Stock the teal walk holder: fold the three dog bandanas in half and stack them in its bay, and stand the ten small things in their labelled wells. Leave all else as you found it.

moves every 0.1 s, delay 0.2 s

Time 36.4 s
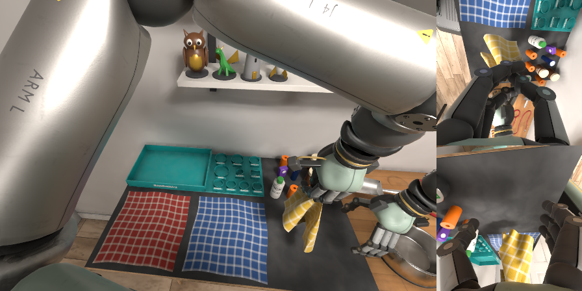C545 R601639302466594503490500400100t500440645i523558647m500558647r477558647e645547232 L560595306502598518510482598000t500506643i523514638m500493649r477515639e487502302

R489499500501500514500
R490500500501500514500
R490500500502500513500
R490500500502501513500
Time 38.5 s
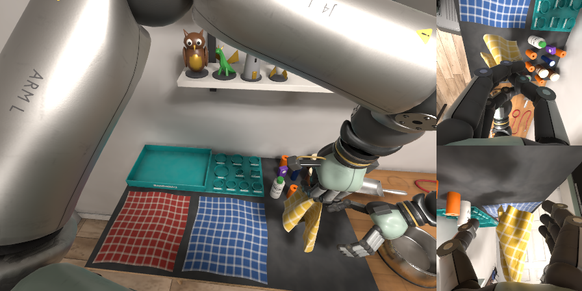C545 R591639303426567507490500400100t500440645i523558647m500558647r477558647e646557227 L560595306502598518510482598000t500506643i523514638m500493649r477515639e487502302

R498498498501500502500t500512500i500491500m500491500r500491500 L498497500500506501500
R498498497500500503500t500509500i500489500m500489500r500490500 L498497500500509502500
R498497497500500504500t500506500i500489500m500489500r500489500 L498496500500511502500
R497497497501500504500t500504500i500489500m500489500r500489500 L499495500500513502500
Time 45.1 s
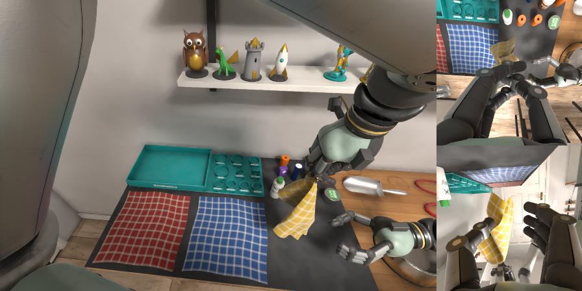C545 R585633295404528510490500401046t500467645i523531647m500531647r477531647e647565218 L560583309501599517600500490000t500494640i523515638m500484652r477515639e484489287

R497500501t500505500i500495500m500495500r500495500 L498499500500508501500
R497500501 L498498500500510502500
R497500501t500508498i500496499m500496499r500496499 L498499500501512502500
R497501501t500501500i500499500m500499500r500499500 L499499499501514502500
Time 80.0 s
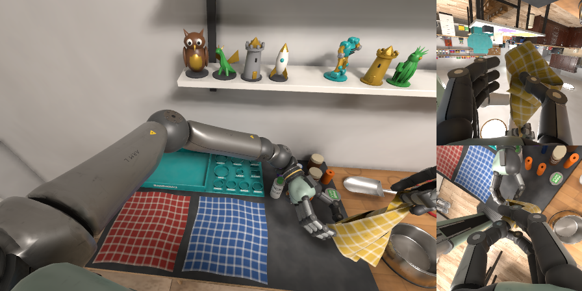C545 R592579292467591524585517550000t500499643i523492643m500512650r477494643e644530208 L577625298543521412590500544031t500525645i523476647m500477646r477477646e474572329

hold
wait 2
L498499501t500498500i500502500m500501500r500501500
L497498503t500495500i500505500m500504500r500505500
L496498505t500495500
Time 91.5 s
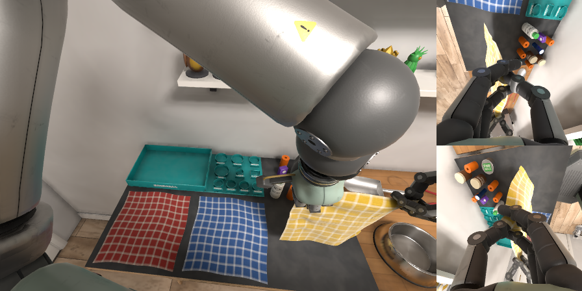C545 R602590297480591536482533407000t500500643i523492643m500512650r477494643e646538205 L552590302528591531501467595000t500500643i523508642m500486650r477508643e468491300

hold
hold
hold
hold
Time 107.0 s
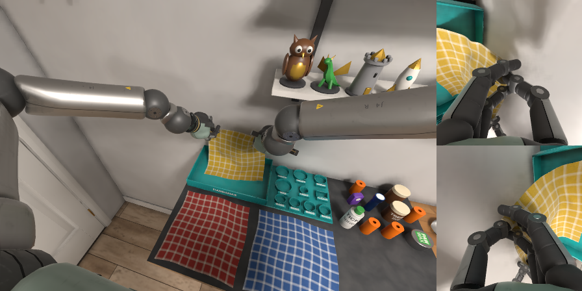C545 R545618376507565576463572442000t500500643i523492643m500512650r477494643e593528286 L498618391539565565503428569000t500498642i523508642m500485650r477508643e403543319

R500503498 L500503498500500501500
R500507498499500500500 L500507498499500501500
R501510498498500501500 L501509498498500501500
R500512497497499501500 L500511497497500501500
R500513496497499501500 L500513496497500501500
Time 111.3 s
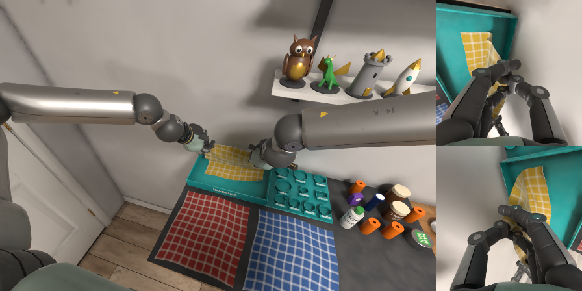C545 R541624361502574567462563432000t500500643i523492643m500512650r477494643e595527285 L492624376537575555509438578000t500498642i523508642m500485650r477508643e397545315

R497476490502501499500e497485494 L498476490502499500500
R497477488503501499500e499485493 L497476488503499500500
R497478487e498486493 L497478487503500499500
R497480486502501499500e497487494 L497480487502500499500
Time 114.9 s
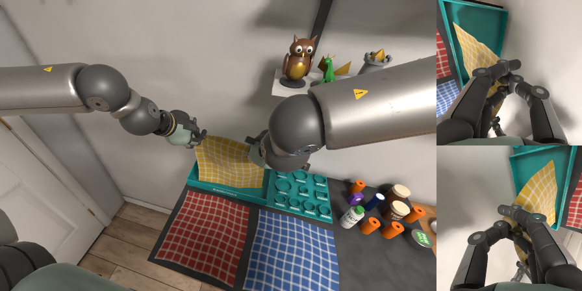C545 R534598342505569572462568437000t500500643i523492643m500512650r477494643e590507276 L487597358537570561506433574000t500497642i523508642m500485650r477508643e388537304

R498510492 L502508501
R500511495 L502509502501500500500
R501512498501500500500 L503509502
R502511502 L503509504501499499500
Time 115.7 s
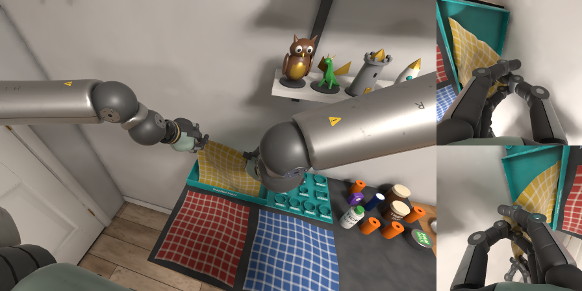C545 R534607341505568573462569438000t500500643i523492643m500512650r477494643e587512281 L488605362538568563505431572000t500497642i523508642m500485650r477508643e388541306

R504507509 L504506507
R505506510501500500500 L504505508
R505506510 L504506509501500500500e504501504
R505505511 L504505509e506499505
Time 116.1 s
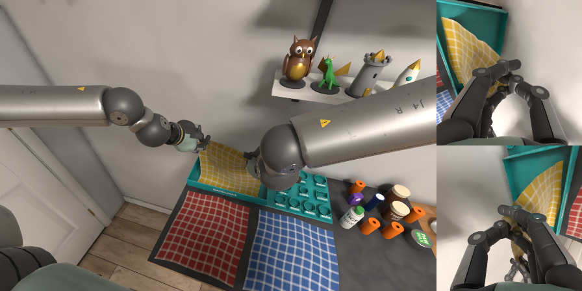C545 R535611345505567574462570439000t500500643i523492643m500512650r477494643e588516283 L489609365538567563505430571000t500497642i523508642m500485650r477508643e390543308

R505504511501500500500 L503504509
R505505511 L503504508501499499500
R505505511 L504505508
R505504510501500500500 L504505509
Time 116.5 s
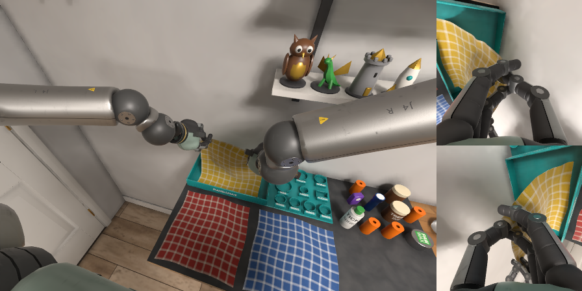C545 R537613350506567574462570440000t500500643i523492643m500512650r477494643e590519284 L491611370538567564505430571000t500497642i523508642m500485650r477508643e392543310

R505504511 L504505509
R505505511e500506503 L504504509
R505504511 L504504509
R504504510501500500500 L504504508501500500500
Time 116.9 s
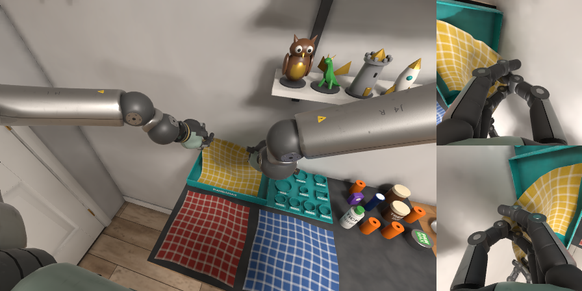C545 R539616356506566575463571440000t500500643i523492643m500512650r477494643e591522285 L492614375538566565504429570000t500497642i523508642m500485650r477508643e394544312

R504504510 L504504508
R505504511 L504504509
R505504511 L504504509
R505503511 L504503509
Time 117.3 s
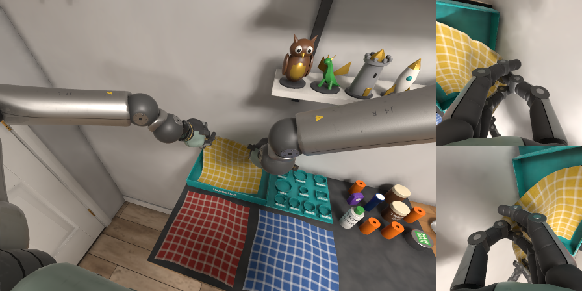C545 R540618361506565575462571441000t500500643i523492643m500512650r477494643e591524285 L494616379538566565504429570000t500497642i523508642m500485650r477508643e396545314

R505503511 L503503509501500500500
R504502510501500500500 L503503508
R504502508 L503502507
R503501506 L503501504
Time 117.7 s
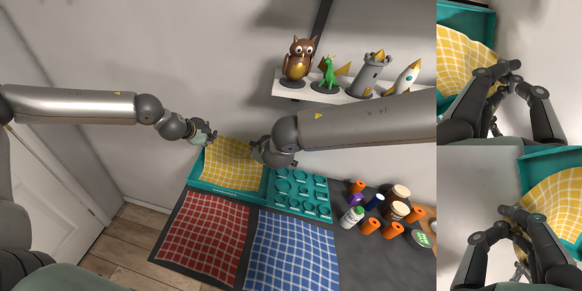C545 R542620367506566575462571441000t500500643i523492643m500512650r477494643e592527286 L495619384538565565504428570000t500497642i523508642m500485650r477508643e398546316

R502500504 L502500502
L501499500
L501499499
R501499498
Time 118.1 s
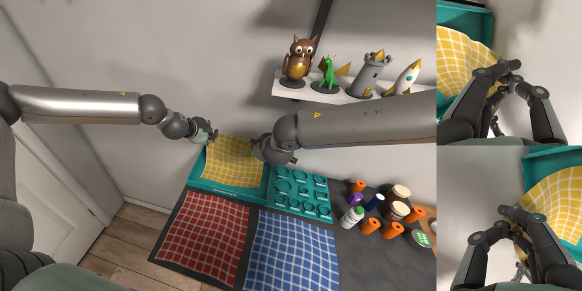C545 R544621370506565576463572441000t500500643i523492643m500512650r477494643e592528287 L496620386538565566504428569000t500497642i523508642m500485650r477508643e400547317

hold
hold
hold
R501500500 L501499501
R502501501500501500500 L502499503
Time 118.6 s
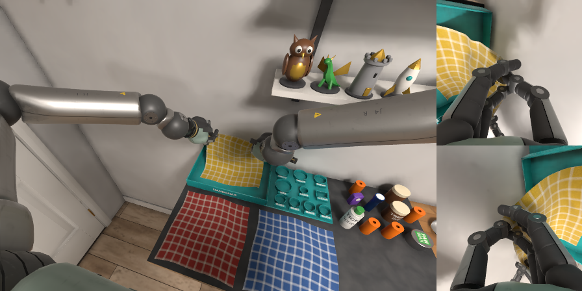C545 R544621370506565576463572441000t500500643i523492643m500512650r477494643e592528287 L496620387538565566504428569000t500497642i523508642m500485650r477508643e400547317

R503503503e495503503 L503500506
R503504504 L503501508
R503505505 L503502508e508499505
R503507506 L503503508e508499505
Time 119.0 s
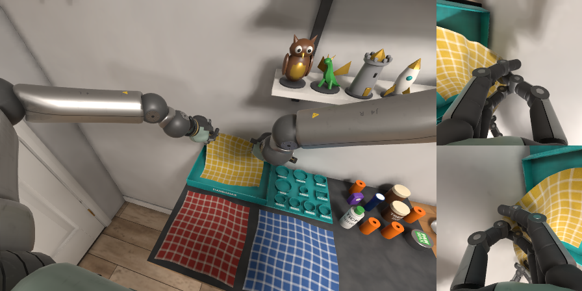C545 R545622372507565576462572442000t500500643i523492643m500512650r477494643e592529287 L497620389538565565503428569000t500497642i523508642m500485650r477508643e401547318

R504508507 L503506506e507503505
R503510507499500500500 L503509505e507505505
R503511507e502516504 L503511504499500500500e508504506
R503511507e507521503 L502512504
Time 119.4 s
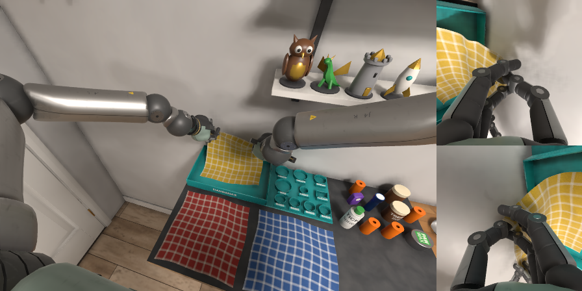C545 R546626375507565575462572441000t500500643i523492643m500512650r477494643e591531288 L497623393538565565504428570000t500497642i523508642m500484650r477508643e403547319

R504511507500500501500e506518502 L502514503499500501500
R503511505499499501500 L502514502
R502510503 L502511501499501500500
R501509501499500500500 L500511499
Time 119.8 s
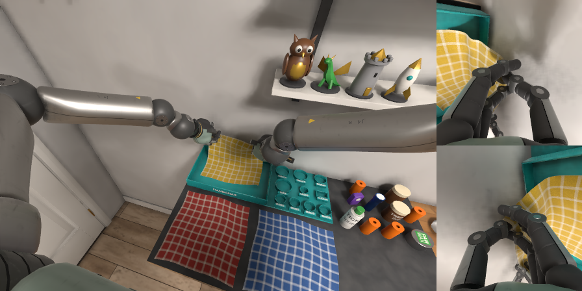C545 R547632379507567574462570440000t500500643i523492643m500512650r477494643e593538289 L498629395538567564504429571000t500497642i523508642m500484650r477508643e406549321

R499507497498500501500 L499509497498500501500
R499506494496499501500 L498508493496501502500
R499505491496499502500 L498506490496501501500
R498505489496499502500 L497506488496501501500
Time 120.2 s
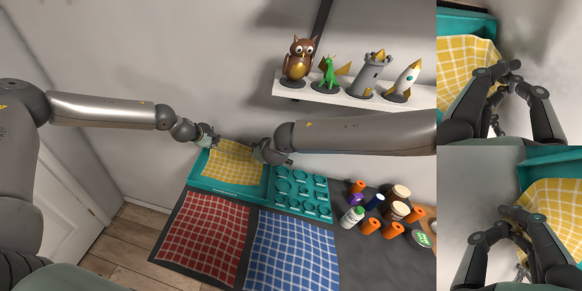C545 R547636379506569572462568438000t500500643i523492643m500512650r477494643e593541290 L498634395538569562505432573000t500497642i523508642m500484650r477508643e408551322

R497505487496499501500 L497507486496501502500
R497505488496499501500 L497506486496501502500
R498505489495498502500 L496507488495501502500
R498506489495498502500 L497507489495502502500
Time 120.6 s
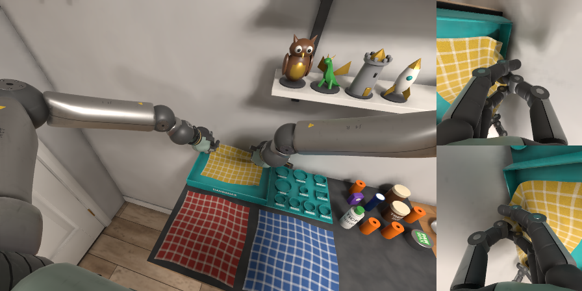C545 R545639375503573568462564433000t500500643i523492643m500512650r477494643e594541290 L497638390537573557508436577000t500497642i523508642m500484650r477508643e407552322

R498506490495499502500 L498506489495502502500
R498506490495499502500 L497506489495501501500
R498506490495499501500 L497506489495501501500
R497506489495499501500 L497507489495501502500
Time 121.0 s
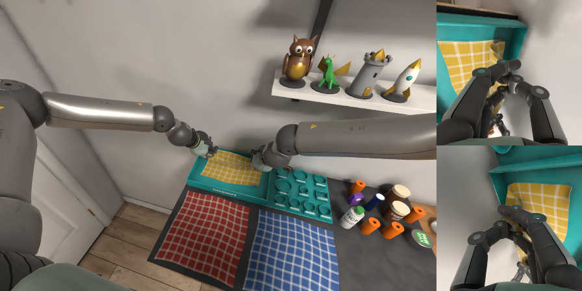C545 R544642371499578562461557428000t500500643i523492643m500512650r477494643e595542289 L495641385537578550511443581000t500497642i523508642m500485650r477508643e406552321

R497505490495499502500 L498506490496501502500
R499505491496499502500 L498505491496501502500e504498502
R500504494497499501500 L499503493497501501500e504497502
R500502495 L500501495498501501500
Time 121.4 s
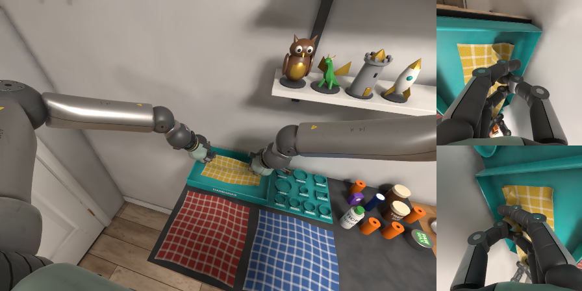C545 R543645367497583556461551423000t500500643i523492643m500512650r477494643e596543289 L494645381535582544513449585000t500497642i523508642m500485650r477508643e406552321

hold
hold
L500499499
hold
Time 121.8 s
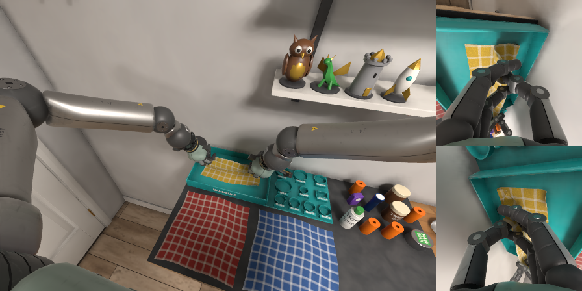C545 R542646365496584554462549422000t500500643i523492643m500512650r477494643e596543289 L493646379535584541515451586000t500497642i523508642m500485650r477508643e407551322

hold
R501498500 L501497500
R501496501501500500500 L501495501502499499500
R501494503503500500500 L502492503503499499500
R502493504504501499500 L503491505503499499500
R503492506504501498500e495496501 L504490507504499499500
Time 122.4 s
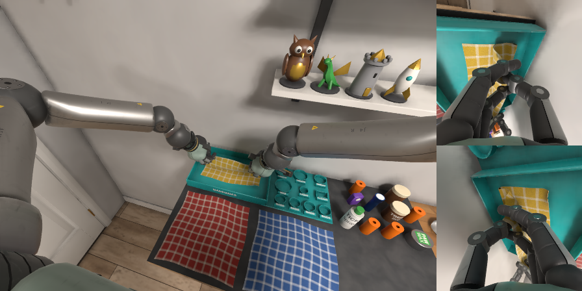C545 R543645366496583555462550422000t500500643i523492643m500512650r477494643e596543289 L493645380535583543514450585000t500497642i523508642m500485650r477508643e406551321

R503492507505501499500e495495501 L504490508505499498500
R503492508505501499500e498500501 L504489508505499498500
R503493508505501498500e497502502 L503490509505499499500
R504494508505501498500e495502503 L504492509506498499500
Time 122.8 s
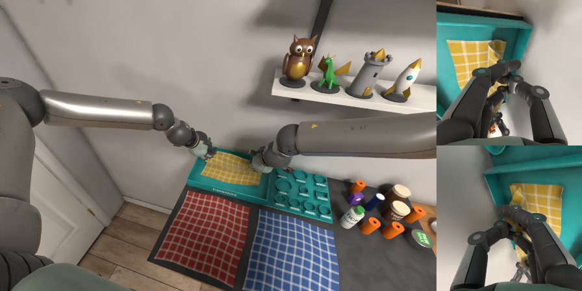C545 R543642369498580560461555426000t500500643i523492643m500512650r477494643e595541289 L495641384536580548512445583000t500497642i523508642m500485650r477508643e406550321

R504495509505501499500 L505494509505498498500
R505496511505501499500 L505494511505499498500
R505497513505501499500 L505494513505499499500
R505497514504501499500 L505496513504499499500
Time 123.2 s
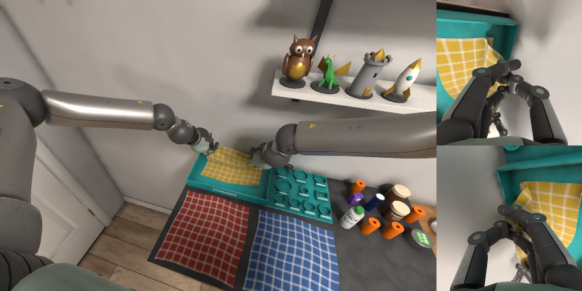C545 R545640374501575566462561431000t500500643i523492643m500512650r477494643e594541290 L496638388537575554509439579000t500497642i523508642m500485650r477508643e406551322

R506496515504501499500 L506496513504499498500
R505497512504501499500 L505497512504499499500
R504498509504501499500 L504497509504499499500
L502498503
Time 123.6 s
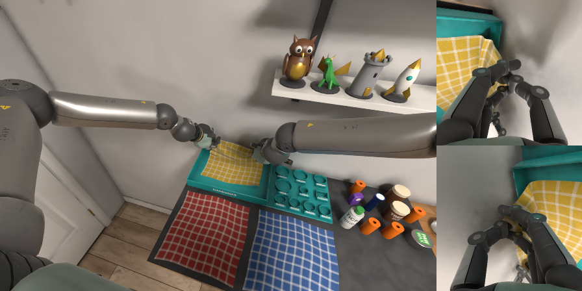C545 R547639381504570571462567436000t500500643i523492643m500512650r477494643e593543290 L498636396538570560506433574000t500497642i523508642m500484650r477508643e408552323

R500500498500500500500 L500500497499500500500
R498503492497499501500 L498503491497501501500
R497505488496499501500 L497505487496501501500
R497505486496499501500 L496507485496501502500e500499500
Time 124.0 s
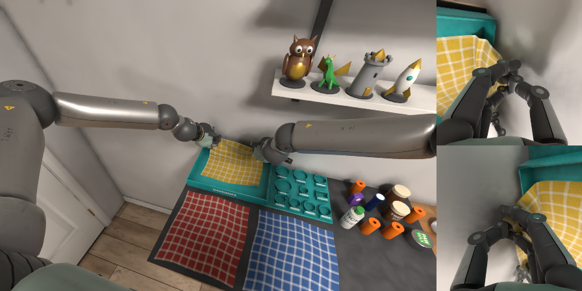C545 R548639383504569572462568437000t500500643i523492643m500512650r477494643e592544291 L499636397538570561505432574000t500497642i523508642m500484650r477508643e409553323

R497506486496499502500 L495507484496501502500e501497501
R497506487495499502500 L496507485495501502500
R498506488495499502500 L497507487495502502500
R498506489495499502500 L497506489495502502500
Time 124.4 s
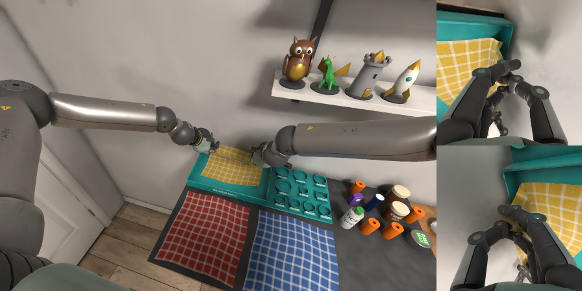C545 R546642377502574567462562432000t500500643i523492643m500512650r477494643e594544290 L497640391537574556508437578000t500497642i523508642m500484650r477508643e408552323

R498507489494498502500e498500501 L497507489494501502500
R497506489494498502500e498500501 L497506489494501502500
R497506489494498502500 L497506488495502502500
R498507489494499502500 L497507488495502502500
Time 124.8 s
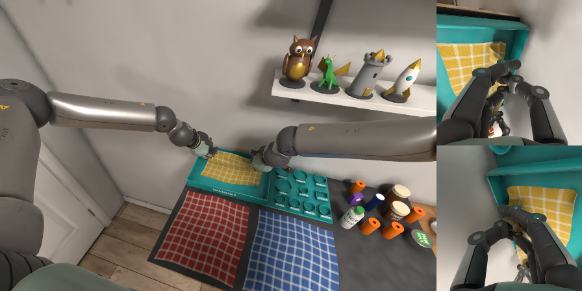C545 R545645373498580561462555426000t500500643i523492643m500512650r477494643e594544290 L495643386536580549511445582000t500497642i523508642m500485650r477508643e408552322

R498507490495499502500 L497508488494501502500
R498507490494498502500 L497508489494501502500
R498507491494498502500 L498508490494502502500
R499507491494499502500 L497508490494502502500
